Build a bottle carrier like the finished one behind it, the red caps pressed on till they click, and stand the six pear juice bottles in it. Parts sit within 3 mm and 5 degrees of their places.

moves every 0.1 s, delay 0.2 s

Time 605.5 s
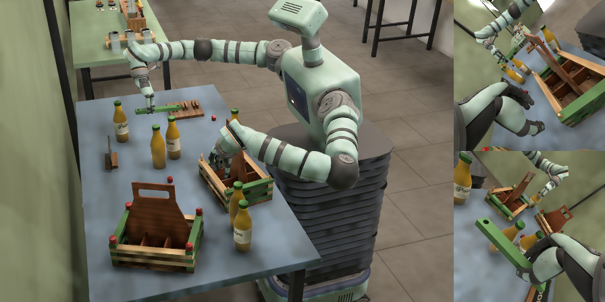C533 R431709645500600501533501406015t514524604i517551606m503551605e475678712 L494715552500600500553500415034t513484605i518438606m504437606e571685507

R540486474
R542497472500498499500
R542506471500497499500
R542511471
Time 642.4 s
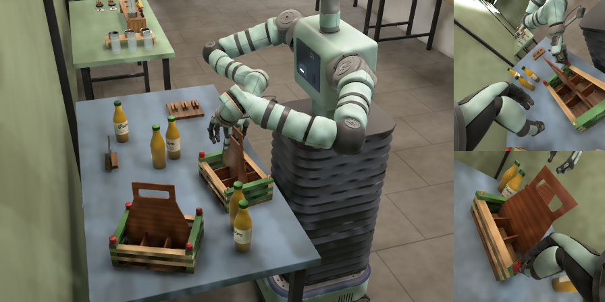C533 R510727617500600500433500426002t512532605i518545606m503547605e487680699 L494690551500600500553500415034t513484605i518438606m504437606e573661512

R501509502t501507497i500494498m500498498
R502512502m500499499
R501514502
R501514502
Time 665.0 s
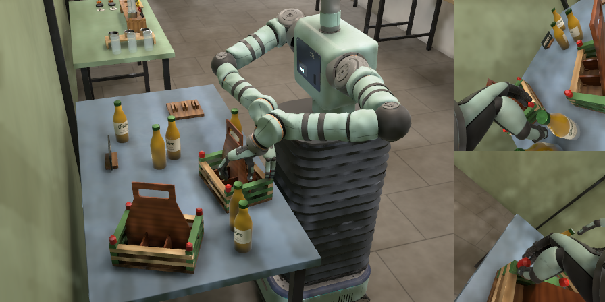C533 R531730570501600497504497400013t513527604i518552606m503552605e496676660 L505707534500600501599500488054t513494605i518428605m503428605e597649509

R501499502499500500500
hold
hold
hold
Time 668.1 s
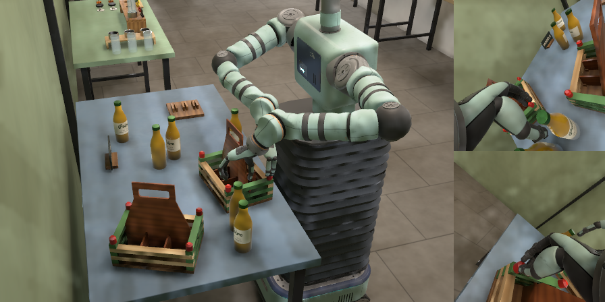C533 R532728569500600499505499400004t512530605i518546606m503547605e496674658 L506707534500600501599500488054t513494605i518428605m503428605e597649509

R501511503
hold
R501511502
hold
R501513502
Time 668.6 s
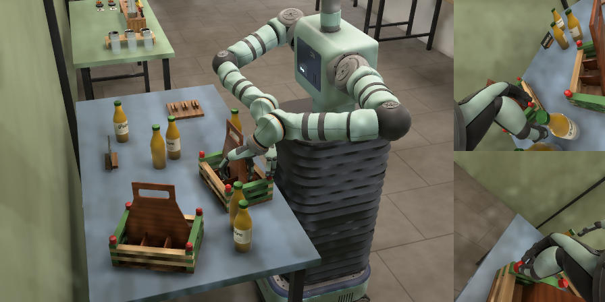C533 R532729569500600499505499400005t513530605i518547605m503547604e497674658 L506707534500600501599500488054t513494605i518428605m503428605e597649509

R501515502
hold
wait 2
R501506503t500505499i500498499m500499500 L500506500t500495500i500506500m500506500
R501498503t500501500i500501500m500500501 L500514500499500500500t500489500i500511500m500511500
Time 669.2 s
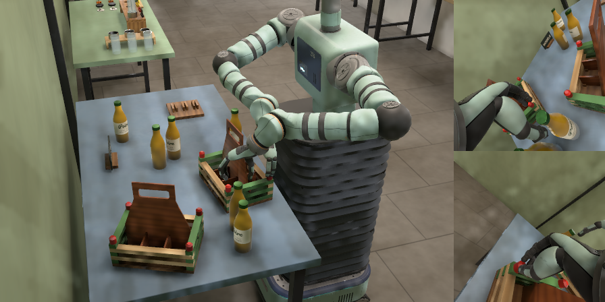C533 R532729569500600499505499400005t513529605i518547605m503547604e497675658 L506707534500600500599500488054t513494605i518428605m503428605e597649509

R501491502t500498500m500500499 L500519500t500488500i500512500m500512500
R500486502t500497500i500502500m500501499 L501520501t500489500i500512500m500512500
R501488502t500495500i500505500m500504500 L502515502t500490500i500510500m500511500
Rt500491500i500510500m500511501 L502508503t500491500i500505500m500505500
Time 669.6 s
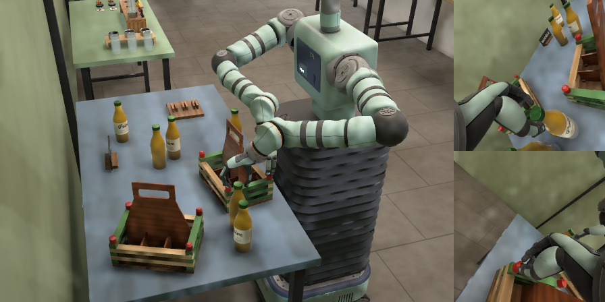C533 R531727570500600500505500400005t513530605i518547605m503547604e496673658 L505715534500600500599500488033t513484605i518439605m503438605e596652509

Rt500490500i500511500m500512501 L501503502t500496500i500504500m500504500
Ri500509500 Lt501496499i500504499
L500500501t502487496i500511497m500504499
Lt502480493i499514495m500506497
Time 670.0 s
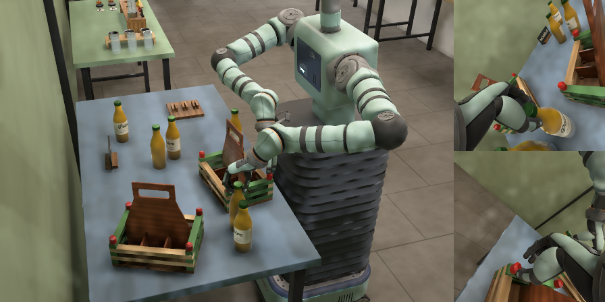C533 R532725570500600500505500400025t513521605i518557605m503558605e496672658 L506718534500600500599500488020t512478605i518445606m503446605e596655509

Lt502483494i499512496m500504498
Lt502484495i499513496m501505498
hold
L501498501t502485496i500512497
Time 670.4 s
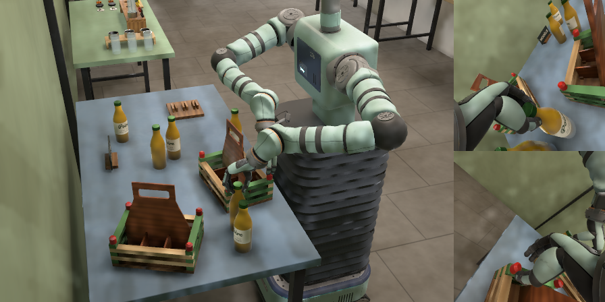C533 R532725570500600500505500400030t512518605i518561605m503561605e496672658 L506718534500600500599500488017t512476604i517446605m503448605e596655509

L501495501m500504499
L500491501t502486496i499511497
Lt502487497i499510497m500503499
L501495502t501489497i499509497
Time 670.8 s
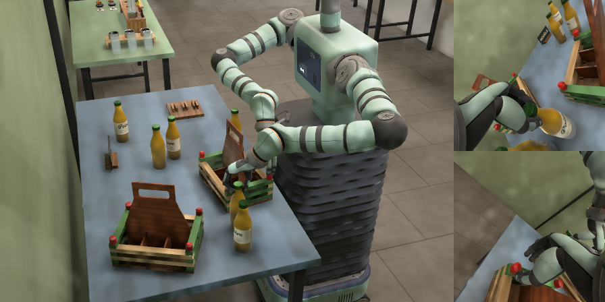C533 R531725570500600500505500400031t512518605i518561605m503561605e496672658 L505717534500600500599500488017t513477604i518446606m504448605e596654509

L502495502t501490497i499508497m500502499
Lt501491498i499507498
Lt502491498
hold
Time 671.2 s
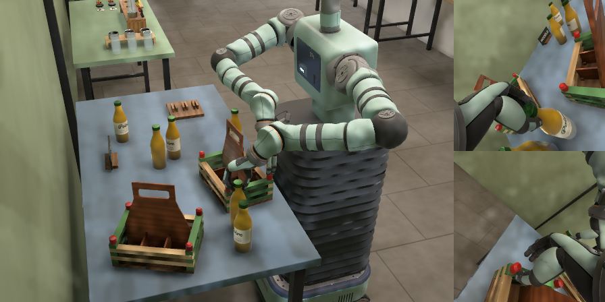C533 R532725570500600500505500400031t512518605i518561605m503561605e496672658 L506716534500600500599500488018t512477604i518446606m503448605e596654509

L500498502
hold
Lt500491498
hold
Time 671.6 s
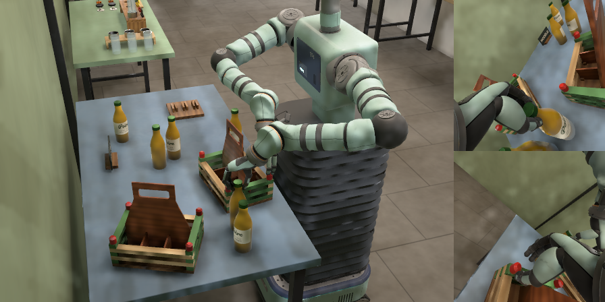C533 R531725570500600500505500400031t512518605i518561605m503561605e496672658 L505716534500600500599500488018t513477605i518446606m503448605e596654509

L501497501
hold
hold
hold
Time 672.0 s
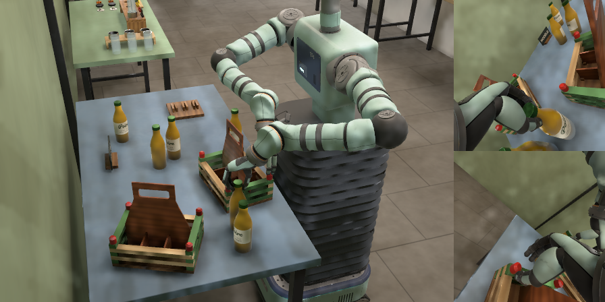C533 R532725570500600500505500400031t512518605i518561605m503561605e496672658 L505716534500600500599500488018t512478605i518446606m503448605e596654509

R500488502t500495500i500505500m501506500 L501493502
R499477502t500489500i500511500m501511500 L501487502
R497465503500501500500t500489500i500511500m500511500 L501479503500502500500
R495455505500502500500 L500471505500503500500
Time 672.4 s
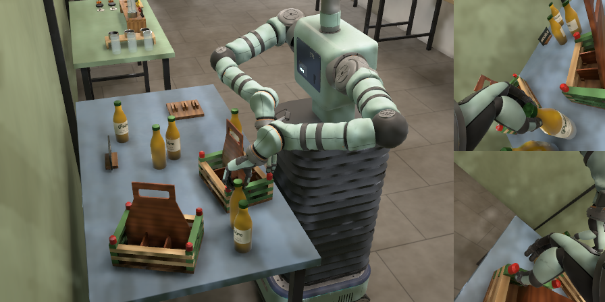C533 R531722570500600500505500400035t512516605i518563605m503563605e495670658 L506715534500600500599500488018t512478605i518446606m503448605e596653509

R489450508500502500500 L499463508500504501500
R482450511500502500500 L497458514500505501500
R474454515500502500500 L496457521500505500500t501491498
R467461519 L494459528500505500500t501492498i500502499m500505498
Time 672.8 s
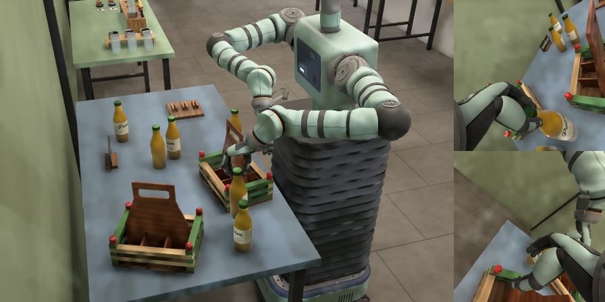C533 R527703572500600500502500400053t512507605i518572605m503572605e492658660 L505702536499600500599501483017t513477605i517449605m503446606e597648509

R460470523500502500500 L492466534500505500500t500493498i500501500
R456479525500502500500 L491474539501505501500
R453488525500502500500 L492485540501505501500t499494499i500501500
R453495526500502500500 L495495538500505500500t498494499
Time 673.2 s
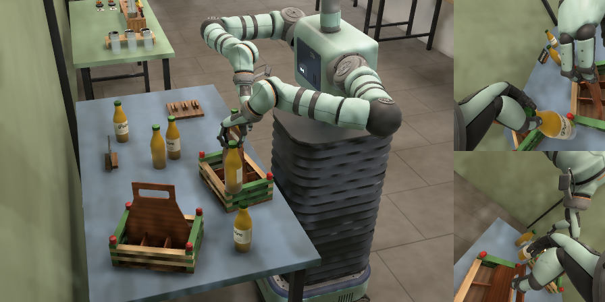C533 R511688580500600500499500400054t512506605i518572605m503572605e487648671 L502687549499600500597501476016t514476604i517450605m503446606e591646509

R453500526500502500500 L499506531500504500500
R452504526501502500500 L503514524500504501500
R452506526501502501500 L506518516501503501500
R453508526500502501500 L506517510501503500500
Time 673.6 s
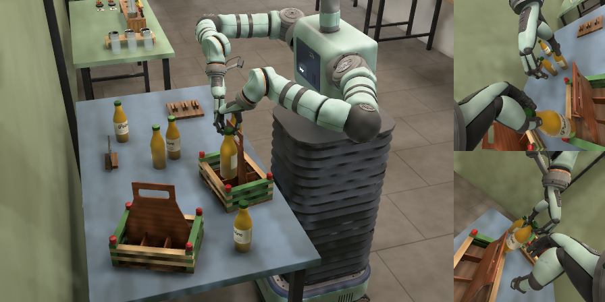C533 R490686591501600500497500400054t512506605i518572605m503572605e483650686 L500688563499600500595501470016t513476605i517450605m503446606e581650510

R454510526500502500500 L505513505500502500500
R453511526500502500500 L504508503
R453512526500502501500
R454513525500502501500
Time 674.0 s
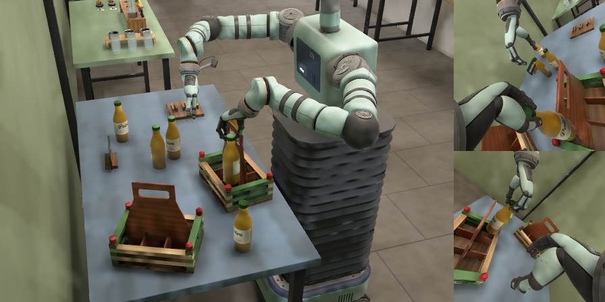C533 R469691602501600500494500400054t512506605i518572605m503572605e482655696 L502695567498600501594502466016t512476605i517450605m503446606e580655510

R457514523500502501500
R461515522500502501500
R468516519
R474516515500502501500
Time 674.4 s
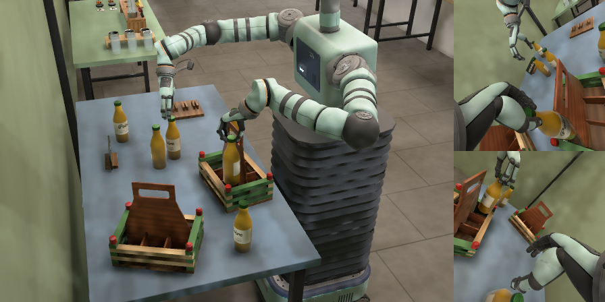C533 R448697612501600500491500400054t512506605i518572605m503572605e483660700 L502696567498600501594502466016t512476605i517450605m503446606e580655510

R482517511
R489516507
R495509504
hold
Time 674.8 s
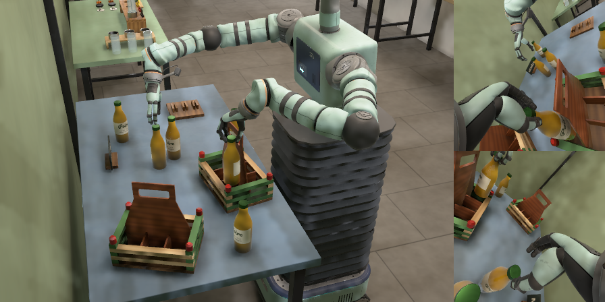C533 R438706618500600500489500401054t512506605i518572605m503572605e483665699 L502696567498600501594502466016t512476605i517450605m503446606e580655510

hold
hold
hold
hold
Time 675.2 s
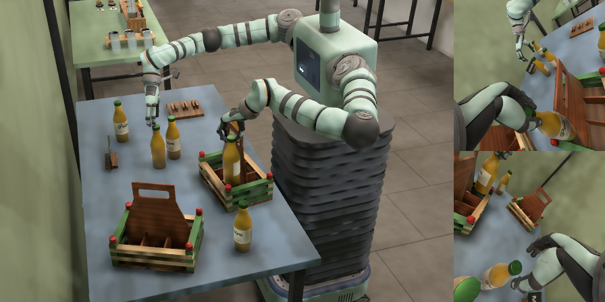C533 R437707618500600500489500401054t512506605i518572605m503572605e483666698 L502696567498600501594502466016t512476605i517450605m503446606e580655510

hold
R502498501
hold
hold
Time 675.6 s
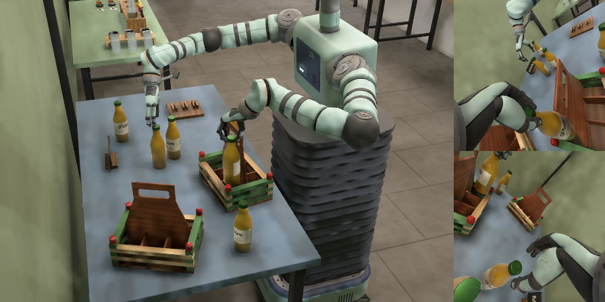C533 R437707618500600500489500401054t512506605i518572605m503572605e483666698 L502696567498600501594502466016t512476605i517450605m503446606e580655510

hold
hold
hold
L502503502
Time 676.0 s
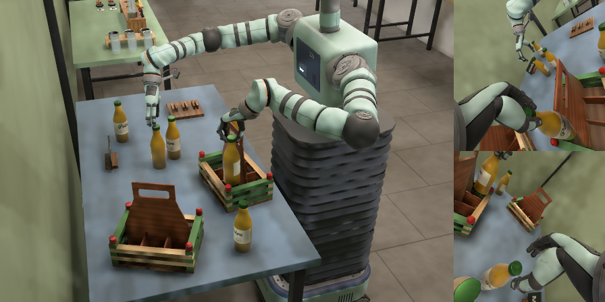C533 R437707618500600500489500401054t512506605i518572605m503572605e483666698 L502696567498600501594502466016t512476605i517450605m503446606e580655510

L502510502
L503517502501500500500
L504520502502500500500
L504521502
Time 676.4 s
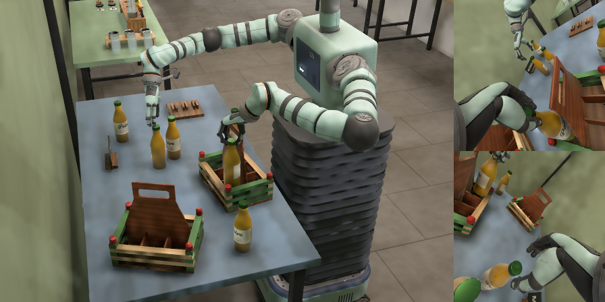C533 R437707618500600500489500401054t512506605i518572605m503572605e483666698 L502700567498600501594502466016t512476605i517450605m503446606e580657510

L503520501
L502518501
L501514502
L501509501
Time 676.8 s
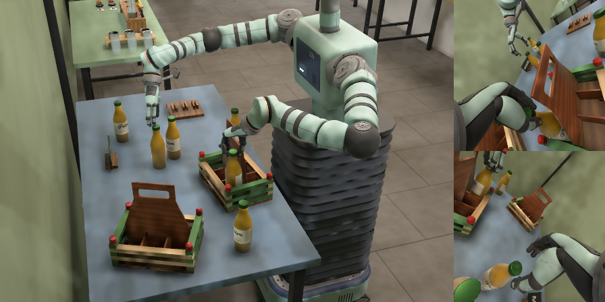C533 R437707618500600500489500401054t512506605i518572605m503572605e483666698 L503711567498600503594503466016t512476605i517450605m503445606e582664510

L501504501
L501502501
L501503501t501494499
L501504500
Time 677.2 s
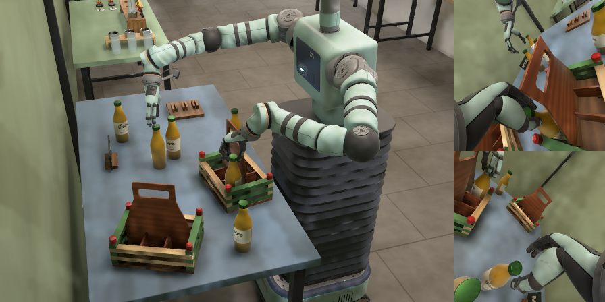C533 R437707618500600500489500401054t512506605i518572605m503572605e483666698 L503714567498600503594503466015t512476605i517450605m503446605e582666510

L501504500
Lt500495499
Lt498496499
L501501500t497496499
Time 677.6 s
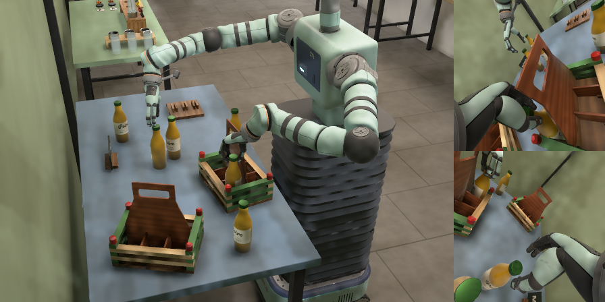C533 R437707618500600500489500401054t512506605i518572605m503572605e483666698 L503715567498600503594503466014t514475605i517450605m503446605e582667510

hold
L501502500t499497499m500503499
Lt500499500m500501500
Lt501500500i500499500m500499500
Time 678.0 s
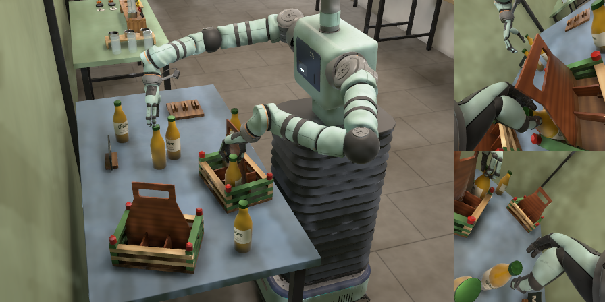C533 R437707618500600500489500401054t512506605i518572605m503572605e483666698 L503715567498600503594503466014t514475605i517451605m503446605e582667510

L501501500t500501500i500498500m500499500
Lt500502500i500497500m500498500
Lt500503500i500497500m500497500
Lt499506500i500492500m500494500
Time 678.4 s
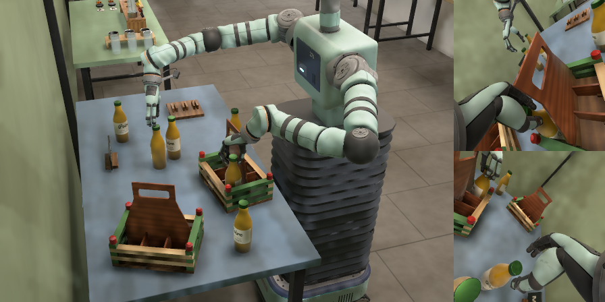C533 R437707618500600500489500401054t512506605i518572605m503572605e483666698 L503716567498600503594503466017t514477605i517449605m503445605e582667510

Lt499508500i500489501m500492500
Li500488500m501494500
Li500491500
Lt499501500i500497500
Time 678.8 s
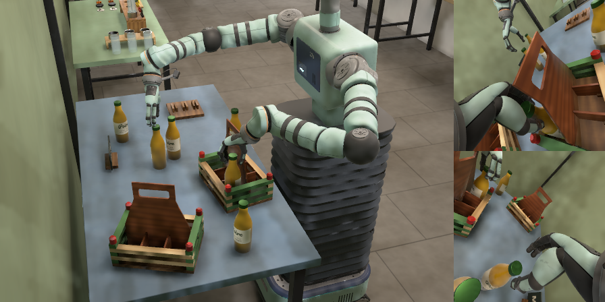C533 R437707618500600500489500401054t512506605i518572605m503572605e483666698 L503716567498600503594503466031t514483605i517440605m503438605e582667511

Lt499494500i500503500m500503500
L500497502498500499500t499492500i500510500m500509500
L499495502497500499500i500512500m500511500
L499496501t500494500i500505500m500505500
